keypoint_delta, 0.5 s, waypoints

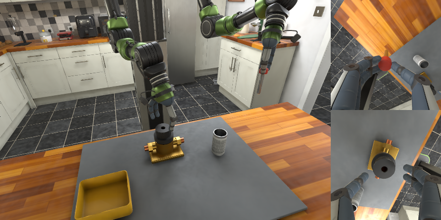R -30 391 559, -6 100 7, -63 -9 77, 76, tips 0 -48 146, 12 46 147, -12 46 147. L 363 258 686, 3 100 4, -52 5 -85, 19, tips 0 19 144, 12 -18 146, -12 -17 146. Base. Camera 551, -3 53 85, 100 5 0

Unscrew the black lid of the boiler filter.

R500529498493498508507500491t500505500i500495500m500495500 L500500500507498513492500488t500478491i500520492m500520492 B500500500
